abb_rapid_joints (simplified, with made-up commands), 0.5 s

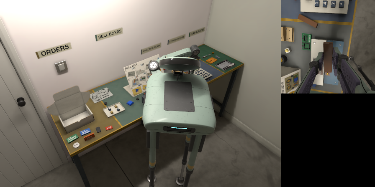R joints -35 109 65 106 73 105 -31, 654 -159 148, 15 -1 -99, -70 -71 -10, 22. Torso joints 580. Base. Camera -924 105 1221, 75 10 -65, 11 -99 -2
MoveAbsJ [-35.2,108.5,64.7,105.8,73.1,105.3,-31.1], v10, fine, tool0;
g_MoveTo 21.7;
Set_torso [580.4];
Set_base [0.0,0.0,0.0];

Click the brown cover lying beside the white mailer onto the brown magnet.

MoveAbsJ [-39.2,110.2,76.1,105.4,63.3,106.2,-22.3], v200, fine, tool0;
g_MoveTo 15.9;
Set_base [-0.1,0.1,0.0];
